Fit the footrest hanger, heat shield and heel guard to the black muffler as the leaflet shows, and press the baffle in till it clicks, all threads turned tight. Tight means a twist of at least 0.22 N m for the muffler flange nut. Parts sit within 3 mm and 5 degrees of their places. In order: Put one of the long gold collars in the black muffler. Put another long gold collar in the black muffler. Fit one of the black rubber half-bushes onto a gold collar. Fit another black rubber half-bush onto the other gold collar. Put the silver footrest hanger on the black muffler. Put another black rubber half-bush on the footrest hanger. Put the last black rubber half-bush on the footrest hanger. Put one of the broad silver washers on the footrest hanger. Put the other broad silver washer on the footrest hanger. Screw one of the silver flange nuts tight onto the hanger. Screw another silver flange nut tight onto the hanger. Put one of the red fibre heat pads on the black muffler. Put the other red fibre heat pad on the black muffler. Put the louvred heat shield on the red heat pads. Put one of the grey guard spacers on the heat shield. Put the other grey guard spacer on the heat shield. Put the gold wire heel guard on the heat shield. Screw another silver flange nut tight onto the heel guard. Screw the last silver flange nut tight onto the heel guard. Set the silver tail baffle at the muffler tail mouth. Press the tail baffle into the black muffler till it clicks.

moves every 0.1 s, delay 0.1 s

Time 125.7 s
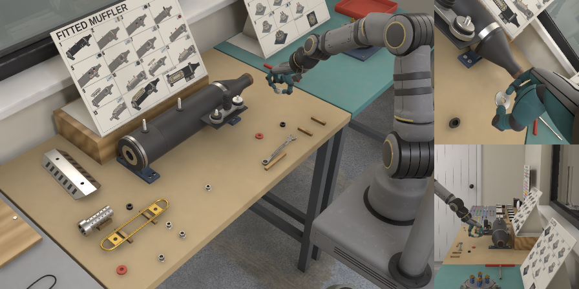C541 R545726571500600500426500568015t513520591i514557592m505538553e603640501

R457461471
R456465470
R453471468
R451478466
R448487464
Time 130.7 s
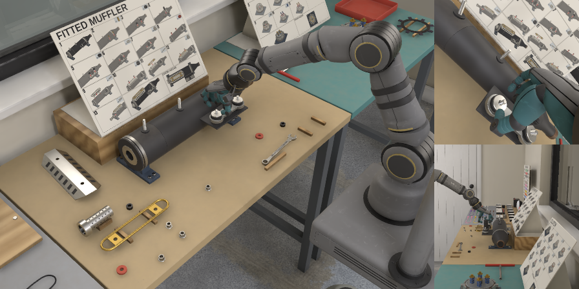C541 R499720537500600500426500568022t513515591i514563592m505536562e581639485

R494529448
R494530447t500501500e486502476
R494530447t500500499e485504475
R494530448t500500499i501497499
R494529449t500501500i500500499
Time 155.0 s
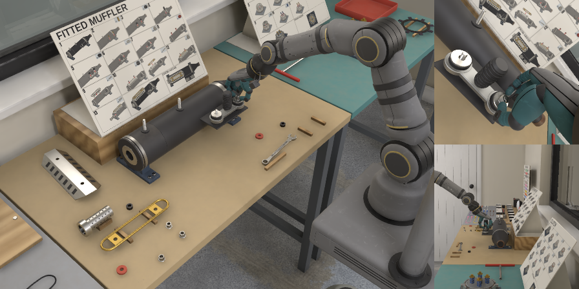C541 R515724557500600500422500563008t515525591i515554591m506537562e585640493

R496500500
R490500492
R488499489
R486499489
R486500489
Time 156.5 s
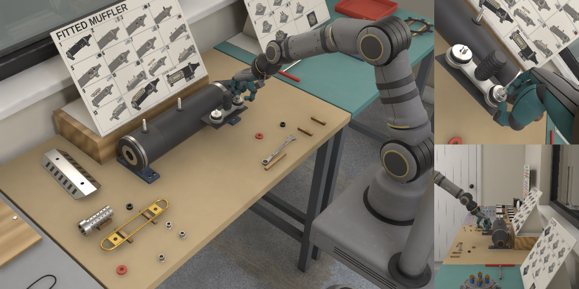C541 R519723557500600500422500563008t515525590i515555592m506537562e587639492

R484500508i500499500
R486500498i500501500
R489500491i500501500
R489500488
R487500487
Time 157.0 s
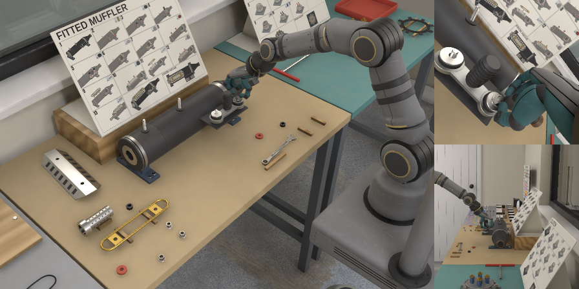C541 R515723560500600500422500563008t512525590i515554591m506537562e584641494

R486500486t506500501
R493500482
R502501480t511501500
R507501487t513502499
R513501502
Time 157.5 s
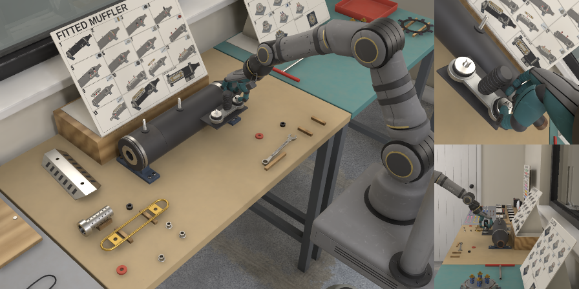C541 R512723554500600500422500562009t512524591i515554591m506537562e584640491

R513500510t500500499
R513500511t498500500
R515500512
R515500513i500497500
R503500513i500496499
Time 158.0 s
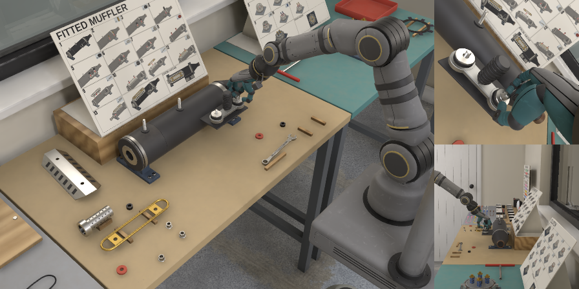C541 R517724556500600500422500562009t515525590i515557592m506537562e587639492

R490500514
R484500508
R487500499
R489499491
R489499489
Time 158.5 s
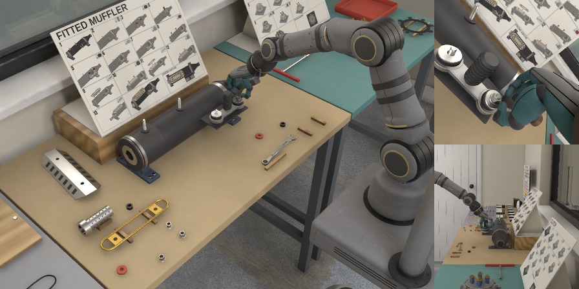C541 R515724560500600500422500563008t515525590i515553591m506537562e584641494

R486500487
R486500485t506501500
R494501482
R502501482t511504498
R511500493t508504498
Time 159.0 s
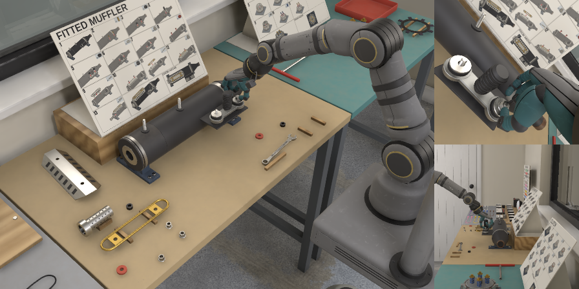C541 R512723555500600500422500562010t511522592i515553591m506537562e583641492

R514499504t501501499
R513500510t499500500
R513500511
R516500512t498499500
R517500513
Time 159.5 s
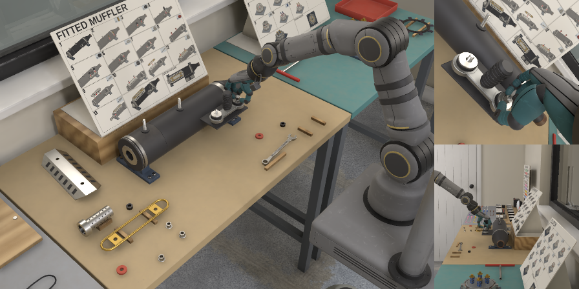C541 R515723554500600500422500562008t516526590i515555592m506537562e586639491

R502501505
R486500498t500500501
R484500496
hold
hold
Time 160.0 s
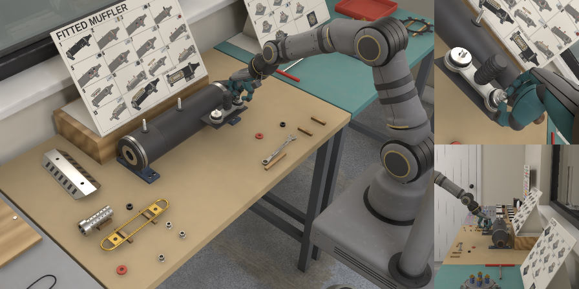C541 R516724557500600500422500563008t515525591i515554591m506537562e585640492

hold
R500500501500502500500t500499500i500501500
R500500501500500500500
R500501501500484500500
R500501501500466500500e516508528
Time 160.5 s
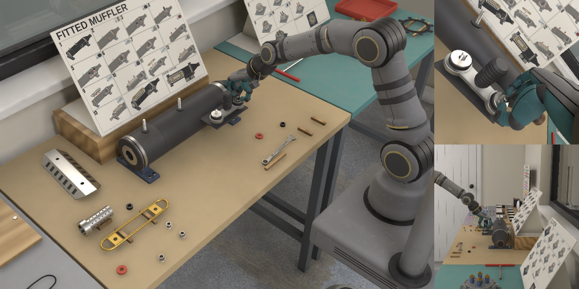C541 R515724557500600500423500563008t515525591i515554591m506537562e585640492

R500499502500456501500
R499498501500456501500
R499498501500462501500
R499499501500469501500
R500500500499478501500
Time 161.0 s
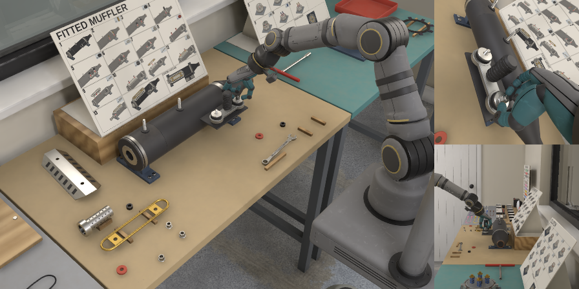C541 R515724557501600500401501511009t515524591i515554591m506537562e590645505

R500500500499485501500t500501500i500499500
R500500500500492500500t500505500i500495501
hold
R500499500500499500500i501495500
Rt500499499i500498499
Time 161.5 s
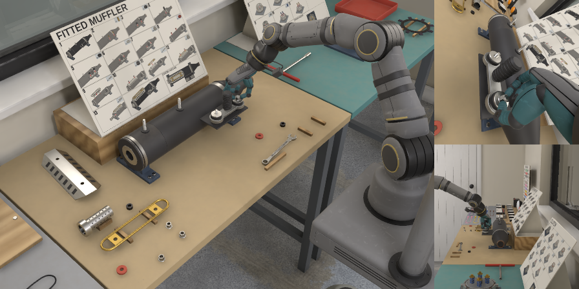C541 R515724557500600500401500488004t515527591i515551592m506537562e591649509

Rt500501498i501495497m500500499
Rt500503497i501494497m500500498
R501500501500505500500t500505498
R501500501500513500500t501505498i501494497m500500498
R501499500500518500500t501505498i501493497m500500498
R501499500500520500500t501506498
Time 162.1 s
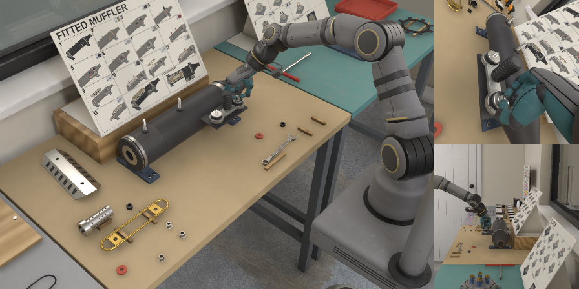C541 R515724557500600500400500494002t515528590i515549591m506537560e591649509

R501499500500521500500t501507497i502492496
R501499500500521500500i502491496m500500499
R501499500500521500500t502508496i502490495
R501500500500520500500
R501500500500521500500t503510496i501489494m500500499
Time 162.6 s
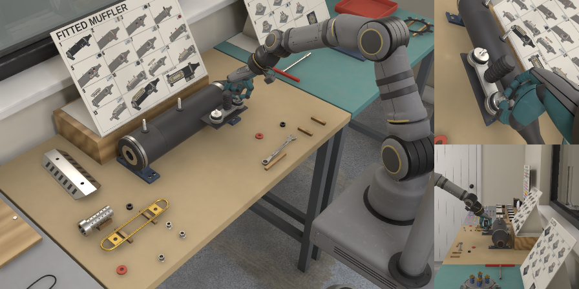C541 R515724557500600500403500526002t514528590i517549592m506537558e590644502

R501500500500521500500
R501500499500521499500t503511495i500488493m500500499
R501501499500520499500
R501501499500521500500t504512494i499487492m500500499
R500501498500521500500t504513493i498486491
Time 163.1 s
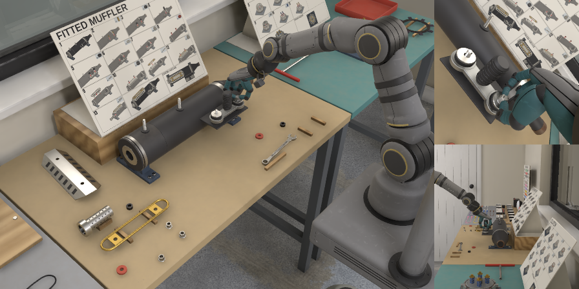C541 R515724557500600500417500556002t513528590i520549592m506537557e586641494

R500501499500521500500
R501501499500521499500t506514492i502485490
R501501499500521499500
R500501499500520499500t506515491i502484489m500501499
R499500498500517500500
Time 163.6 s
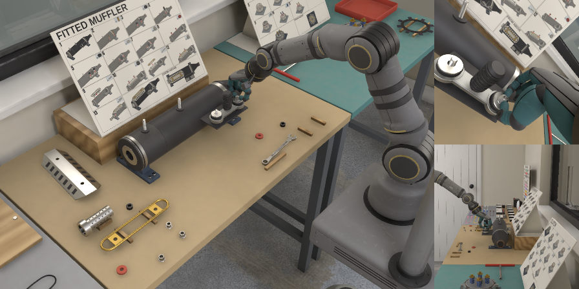C541 R516724557500600500439500579002t513528590i515549592m506537556e579640485

R498500498500512500500t505516491
R498500498501509500500t505517491i503484489m500500499
R498500498500507499500
R498500498500507499500t506518490i503483488
R497500499500507500500
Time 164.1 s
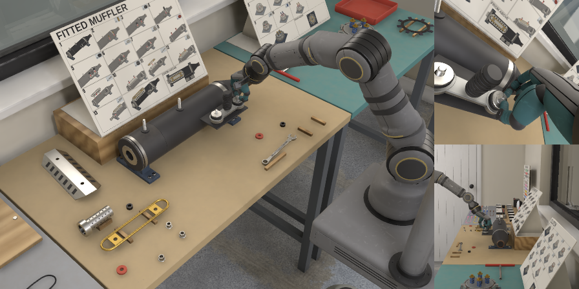C541 R516724557500600500456500590002t513529590i516548592m506537555e574641480

R497500499500510500500t507518489i504482487m500500499
R497500499500515500500t507519488
R497500498500518499500i504481486
R497500498501520499500t508520487
R497500498501521500500
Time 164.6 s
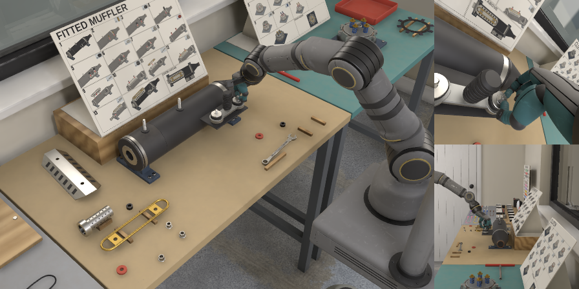C541 R516724557500600499474501597001t512529590i515548592m506537554e569644476

R497500498501521500500t508521486i504480485m500500499
R496500498500521500500t509522485i505480484
R496500498500520499500
R496501498500515500500
R495501499500508500500
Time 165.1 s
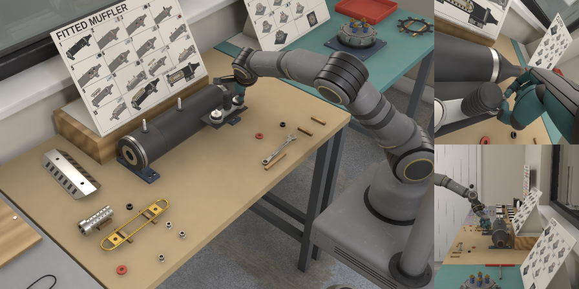C541 R517724557500600500506500600001t512529591i515548592m506537553e561650471

R495501499500503500500
hold
hold
R499500501500500500500
hold
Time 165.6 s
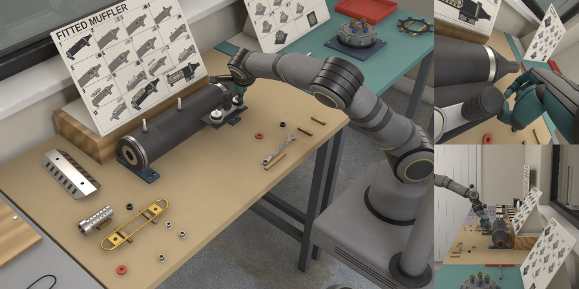C541 R517724556500600500514500599000t512529591i515547592m506537553e560651471

hold
R495500501t507522484i504484488
hold
Rt505518488i503487491
Rt502507496i501495497
Rt500499500i500501500
Rt500498500
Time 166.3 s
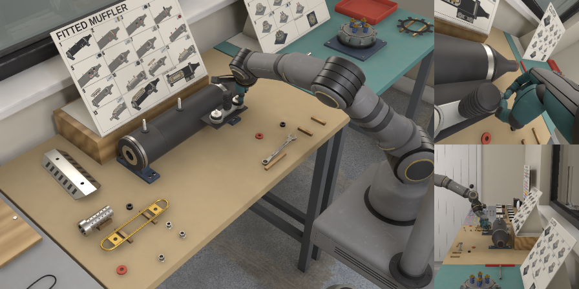C541 R518724556499600500514500599000t515530591i516545591m506537553e560651470

Rt501498500i500502500
Rt501498499i500502499
Rt501496499i499505499m500500501
Rt500494500i499508499m500499505
Rt500495500i499508500m500500505
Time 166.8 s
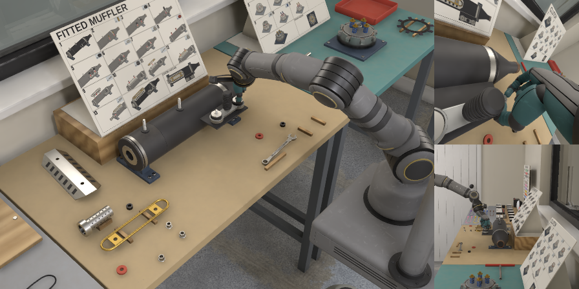C541 R516724556499600500514500599007t515525590i515550591m506537554e560651471

Rt500499500i500504501m500500505
R501500501500498500500t500502500i500500501m500500505
R499500500500487499500
R497500500500473499500
R497500500500463500500
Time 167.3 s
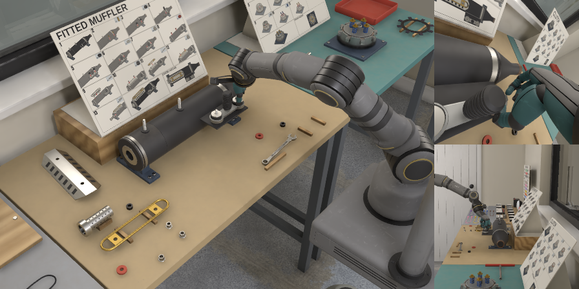C541 R516724556500600500505500600010t515523591i515555592m506537561e561650471

R499500501499460500500
R500500501499460501500
R500499501500459501500
R500499501500459501500
R500498501500459500500
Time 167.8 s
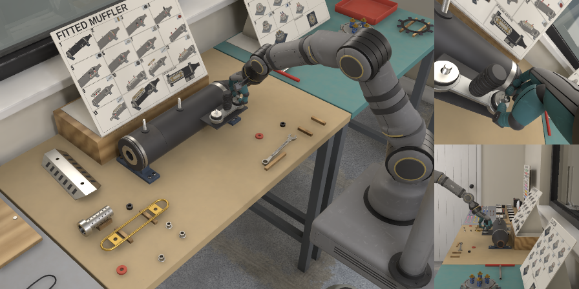C541 R515724556501600500446501584010t515524591i515555591m506537562e574641481

R500498501500459501500
R499498501499459501500
R499498501499459501500
R499498501499461501500
R499498501499472502500
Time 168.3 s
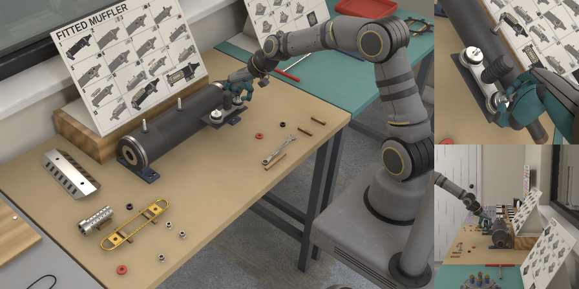C541 R515724557501600501406501535010t515524591i515555592m506537562e588642498

R500499501499485502500
hold
hold
hold
R500500500499502500500
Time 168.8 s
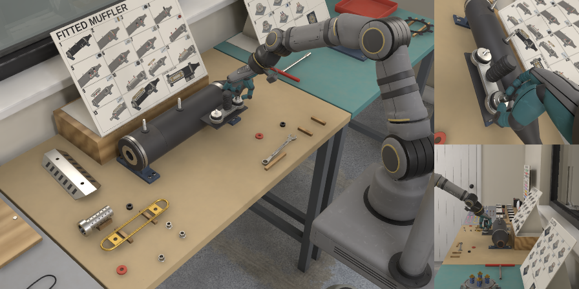C541 R515724557500600500401500517010t515524591i515555592m506537562e592645504

R500500500500503500500
R500500500500501500500
R500500500500498500500t500502500i500497500
Rt500504500i500495500
R500500501500498500500i501495500
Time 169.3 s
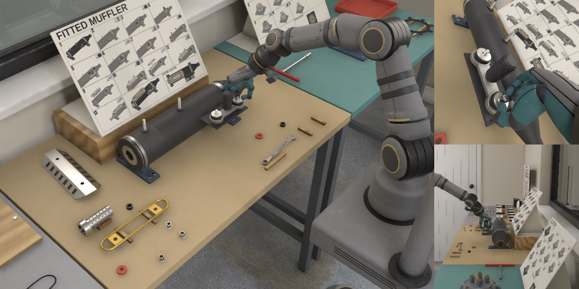C541 R515724557500600500402500517008t515524591i515553592m506537562e592645504

Rt500503500i501495500
Rt500502500i500499500
Rt500500499
Rt501506496i502492495
R500500500t502514491i504484489m500500497
R500500500500501500500t503520487i505479484
R500499500500507500500i504480485
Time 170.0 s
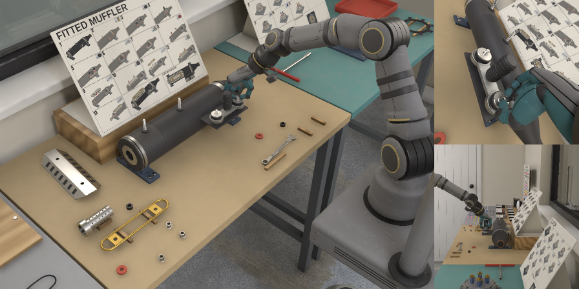C541 R515724557500600500401500516002t515528590i515549591m506537560e592645505

R501499500500514500500t503521487i505479485m500500497
R501499500500519500500
R501500500500520500500m500500497
R501500500500520499500i505479484m500500497
R501500500500520499500
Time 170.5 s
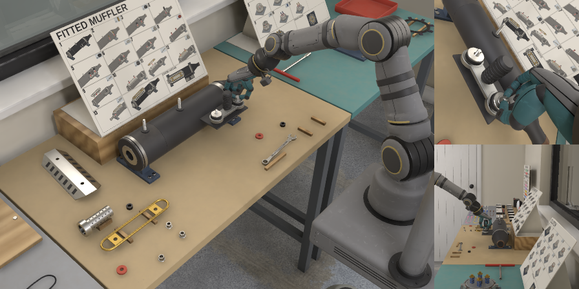C541 R515724557500600500408500539002t513529590i515549592m506537556e590642500

R501500500500521500500
R502501500500521500500m500501498
R502501500500521500500
R502500500500520500500
R502500500500516500500
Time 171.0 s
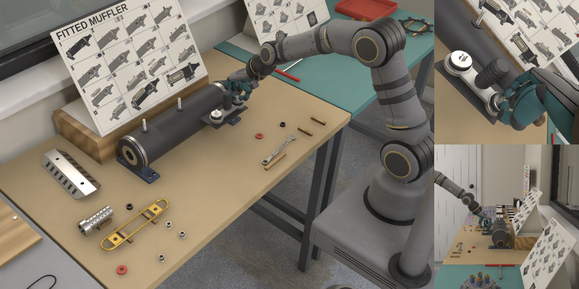C541 R515724557500600500425500566002t511529590i516549592m506538553e584640492

R502500500500512500500
R502501500499509500500
R502501501499507499500
R502501501500507499500t509521485
R502501501500507499500
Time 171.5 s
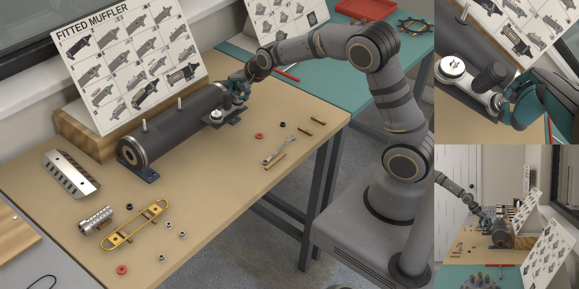C541 R515724556500600500436500577002t510529591i516549592m506538553e580640487

R502501500500508500500
R502501500500507500500
R502501500500507500500
R502501500500507499500
R502501500499508499500
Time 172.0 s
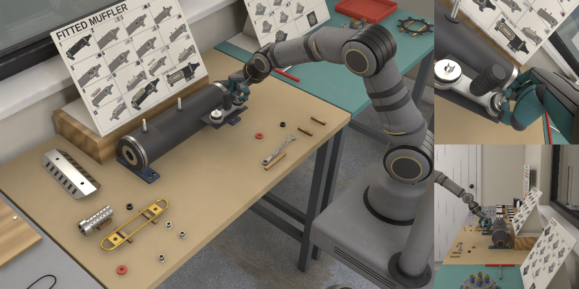C541 R515724556499600500445499583002t510529591i516549592m506538553e578640484

R502501500499508499500
R502501500500508499500
R502501500500507499500
R501499500500498500500
hold
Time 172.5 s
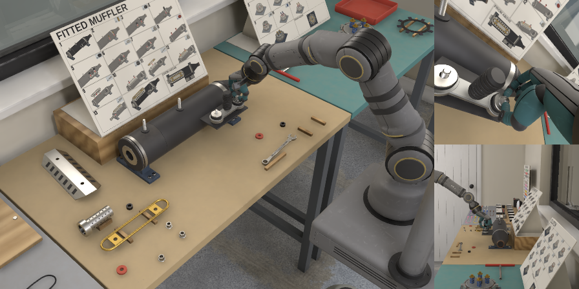C541 R515724556500600500453500589002t509529591i516549592m506538553e574641481

Rt511521485
hold
hold
Rt506512494i502488493
Rt499500500i500499500
Rt500499500i500501500
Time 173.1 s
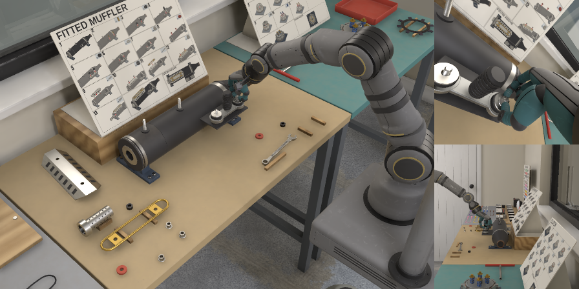C541 R515723556500600500449500586002t510529591i515549593m506538553e576641482

Rt500498500i500502500
Rt501497500i500503500
Rt501497500i500503500
Rt502496500i500505499m500499503
R500500501t503498500i499503499m500500505
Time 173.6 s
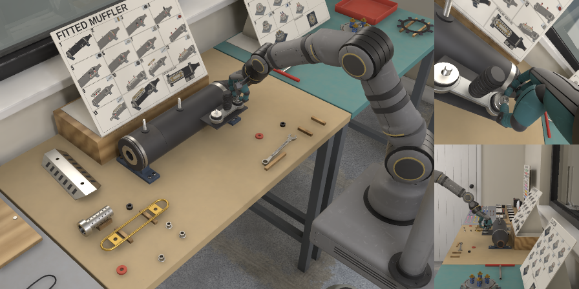C541 R515723556500600500450500587007t510525591i515552593m506538553e576641482

Rt503499500m500500505
Rm499500505
R500501500499491500500t502500500m499500504
R501501500499476500500m500499504
R502501502500463500500m500500502
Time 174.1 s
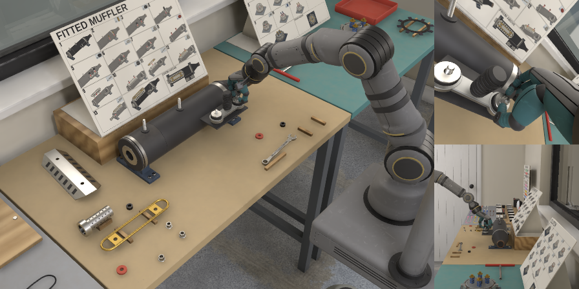C541 R515724556500600499444501583010t514524591i514555592m505537560e576641483

R501499502500456501500
R500498502500453501500m500500501
R500498501500453501500
R500497501500462502500
R500498501500477502500
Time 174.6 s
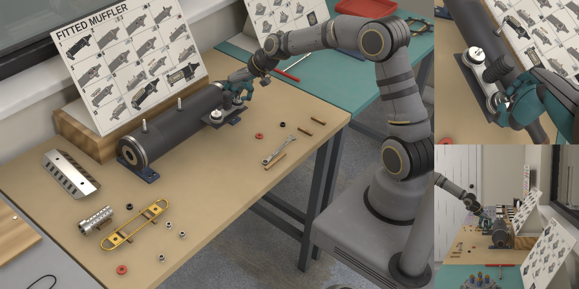C541 R515724556501600500405501530010t514524591i514555592m505536562e590642500

hold
hold
hold
R501500500499516500500
R501500500499530499500
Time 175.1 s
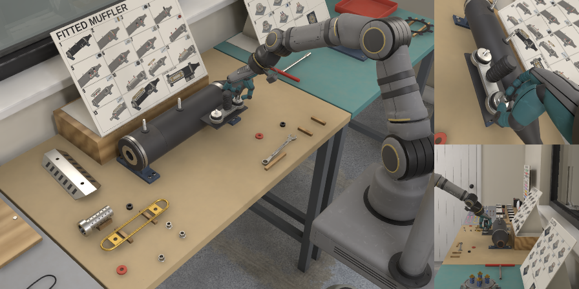C541 R515724557500600500402500518010t514524591i514555592m505536562e592645505

R500500499500531500500
R500499500500523500500t500503500i500497500
R500499501500513500500t500505500i501495500
Ri501495500
Ri501495500
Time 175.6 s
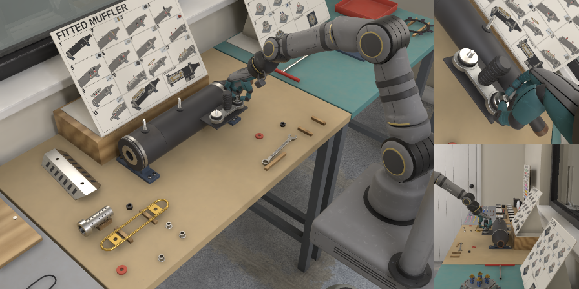C541 R515724557500600499415500552005t514527591i515552592m505536562e588641496

Rt500500499i500495500
Rt501505496i501492495m500500499
Rt502514491i503485489m500500497
Rt503520487i505481484
Rm500500497
R501499500500505500500t503522487i505479485m500500497
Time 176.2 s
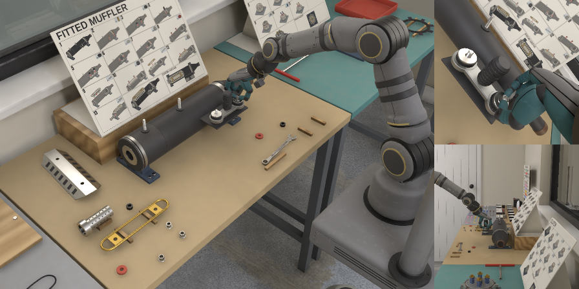C541 R515724557500600499415500552002t515528590i515549592m505536560e587641496

R501499500500510500500i505479484
R501500500500514500500t503521486m500500497
R501501500500515500500
R501501500500515500500
R501500500500515500500m500500498
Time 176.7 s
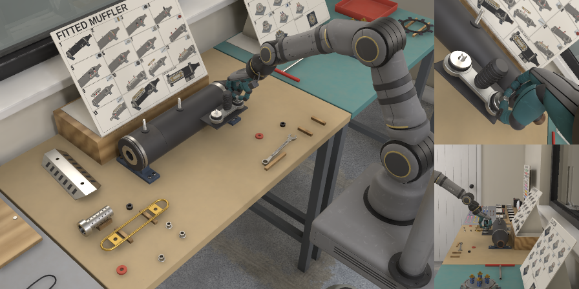C541 R515724557500600499425500566001t513529590i516549592m505537556e585640492

R502500500500515500500
R502500500500515500500
R502500500500515499500t506521486m500501498
R502501500500515499500
R502501501500515499500
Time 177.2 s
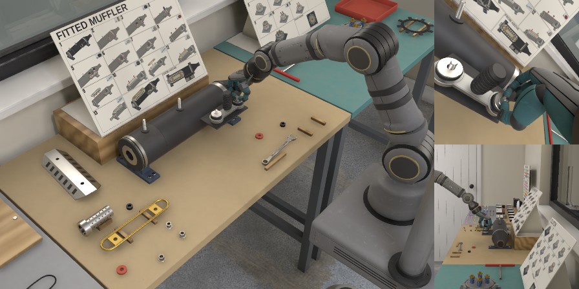C541 R515724556500600500442500581002t511529590i516549592m505537553e579640486

R502501501500515500500
R502501501500512500500
R503501501500509500500
R503501501499507499500
R503501501499506499500
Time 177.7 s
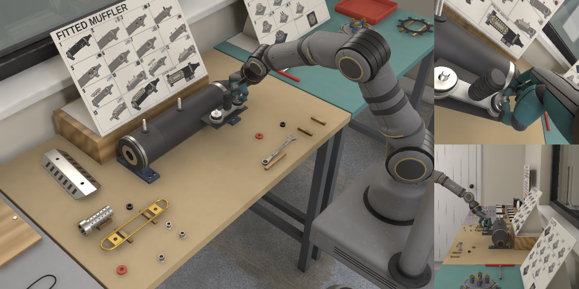C541 R515724556500600500457500590002t509529590i516549592m505538553e574641480

R503501501500506500500t510521485
R503501501500506500500
R503500501500506500500
R503500501500506499500
R503500501500506499500
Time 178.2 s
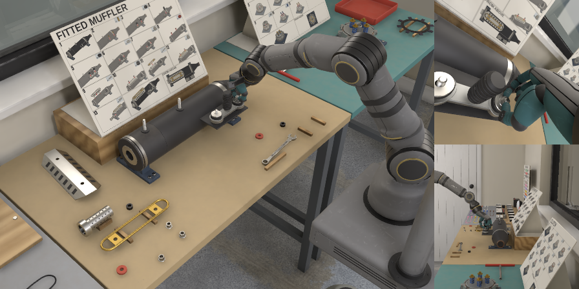C541 R515724556499600500465500594002t509529590i516549592m505538553e572642479

R503500501500506500500
R503500501499506500500t512522485
R504500501499505500500
hold
hold
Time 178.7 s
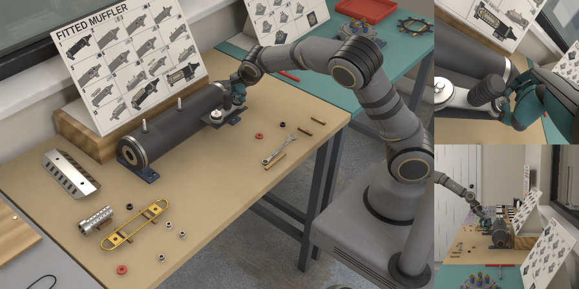C541 R515724556499600500472500596002t509529591i516549592m505538553e570643477

R504500501500502499500
hold
hold
R501499501500500500500
hold
hold
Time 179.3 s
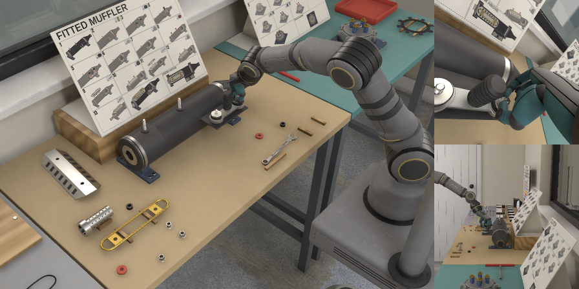C541 R515724556500600500473500596003t514528591i516549592m505538553e569643477

hold
R501500501
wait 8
Rt505514493i502487492
Rt500501499i500498499
Rt500499500i500501500
Rt499498500i500502500
